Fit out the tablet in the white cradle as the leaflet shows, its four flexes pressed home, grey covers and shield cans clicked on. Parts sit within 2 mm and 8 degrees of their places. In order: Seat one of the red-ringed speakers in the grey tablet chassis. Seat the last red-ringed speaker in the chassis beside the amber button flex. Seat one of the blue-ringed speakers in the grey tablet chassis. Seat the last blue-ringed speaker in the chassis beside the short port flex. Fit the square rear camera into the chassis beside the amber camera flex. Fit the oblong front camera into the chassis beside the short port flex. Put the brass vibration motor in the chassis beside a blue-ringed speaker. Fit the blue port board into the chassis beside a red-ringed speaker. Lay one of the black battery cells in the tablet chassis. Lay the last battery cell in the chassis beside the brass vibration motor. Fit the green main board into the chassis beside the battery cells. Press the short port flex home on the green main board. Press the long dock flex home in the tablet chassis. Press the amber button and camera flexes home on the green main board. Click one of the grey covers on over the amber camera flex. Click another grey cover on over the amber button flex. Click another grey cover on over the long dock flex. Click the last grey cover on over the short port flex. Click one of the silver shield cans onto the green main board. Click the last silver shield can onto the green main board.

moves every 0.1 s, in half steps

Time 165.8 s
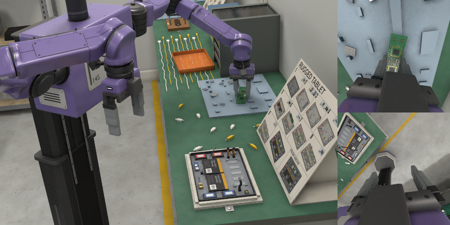C528 R464643504500600501451500413094e385592476 L558719688501600505597500477037e490622714

L495434472500498500500
L487426434500496500500
L480436387500492500500
L475456353497490501500
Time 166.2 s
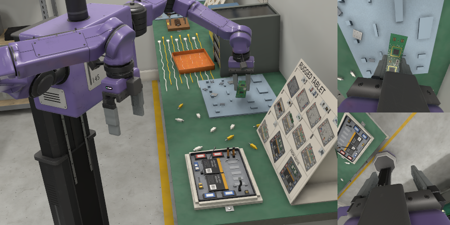C528 R464642504500600500451500413094e385592476 L556708680502600505598499479037e488621715

L472478334497490501500
L470492329497490501500
L468498328497488501500
L467500330497488501500e585518436
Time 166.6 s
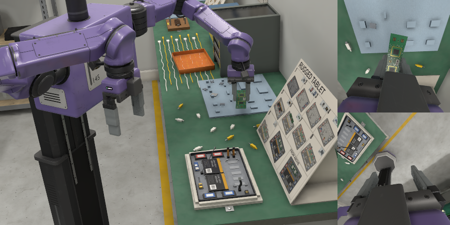C528 R464643504500600500451500413094e385592476 L552706652501600504599500485037e499623709

L467500330497488501500e588524424
L468500328497490501500
L468500328496490500500
L468500328496490498500
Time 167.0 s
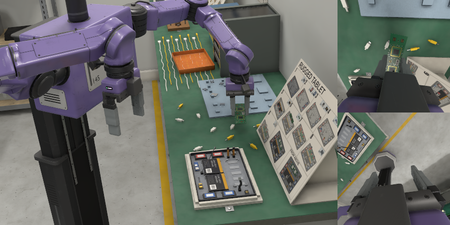C528 R464642504500600500451500413094e385592476 L547706624500600503600500491037e514626696

L470500329496488498500
L470500329498488499500
L470498329497488501500e556528361
L470498329496490500500
